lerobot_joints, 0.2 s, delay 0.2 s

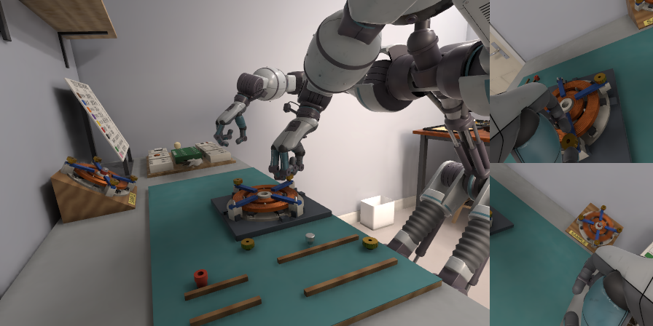R joints 150 84 -116 124 73 -59 37, 640 -387 121, 0 1 -100, 99 16 0, 17, tips 24 32 133, 26 85 135, 9 55 92. L joints 149 17 -118 127 72 -85 137, 583 -34 71, 0 -2 -100, -89 -46 1, 14, tips 24 -34 133, 26 -82 136, 9 -54 93. Torso joints 362. Base. Camera 923 626 313, -30 -92 -25, -94 33 -9
{"right_j1.pos": 150.4, "right_j2.pos": 83.5, "right_j3.pos": -116.0, "right_j4.pos": 124.2, "right_j5.pos": 72.9, "right_j6.pos": -58.8, "right_j7.pos": 36.8, "right_grip.pos": 15, "right_thumb_x.pos": 23.8, "right_thumb_y.pos": 31.9, "right_thumb_z.pos": 133.1, "right_index_x.pos": 25.7, "right_index_y.pos": 84.6, "right_index_z.pos": 134.8, "right_middle_x.pos": 8.8, "right_middle_y.pos": 54.8, "right_middle_z.pos": 92.4, "left_j1.pos": 148.7, "left_j2.pos": 17.3, "left_j3.pos": -117.8, "left_j4.pos": 127.2, "left_j5.pos": 72.1, "left_j6.pos": -84.6, "left_j7.pos": 137.3, "left_grip.pos": 11, "left_thumb_x.pos": 23.9, "left_thumb_y.pos": -34.3, "left_thumb_z.pos": 133.5, "left_index_x.pos": 25.7, "left_index_y.pos": -82.2, "left_index_z.pos": 135.8, "left_middle_x.pos": 8.7, "left_middle_y.pos": -54.2, "left_middle_z.pos": 92.5, "t1.pos": 362.1, "forward.pos": 0.0, "left.pos": 0.0, "turn_left.pos": 0.0}

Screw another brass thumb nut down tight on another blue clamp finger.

{"right_j1.pos": 150.5, "right_j2.pos": 83.5, "right_j3.pos": -115.9, "right_j4.pos": 124.4, "right_j5.pos": 72.9, "right_j6.pos": -58.9, "right_j7.pos": 36.9, "right_grip.pos": 15, "right_thumb_x.pos": 23.1, "right_thumb_y.pos": 31.5, "right_thumb_z.pos": 133.2, "right_index_x.pos": 25.4, "right_index_y.pos": 85.0, "right_index_z.pos": 134.7, "right_middle_x.pos": 8.8, "right_middle_y.pos": 54.8, "right_middle_z.pos": 91.8, "left_j1.pos": 145.5, "left_j2.pos": 10.7, "left_j3.pos": -114.8, "left_j4.pos": 116.5, "left_j5.pos": 92.2, "left_j6.pos": -98.2, "left_j7.pos": 162.9, "left_grip.pos": 11, "left_thumb_x.pos": 24.0, "left_thumb_y.pos": -35.0, "left_thumb_z.pos": 133.4, "left_index_x.pos": 25.4, "left_index_y.pos": -82.1, "left_index_z.pos": 135.7, "left_middle_x.pos": 8.8, "left_middle_y.pos": -54.6, "left_middle_z.pos": 92.3, "t1.pos": 361.4, "forward.pos": 0.1, "left.pos": 0.2, "turn_left.pos": 0.0}
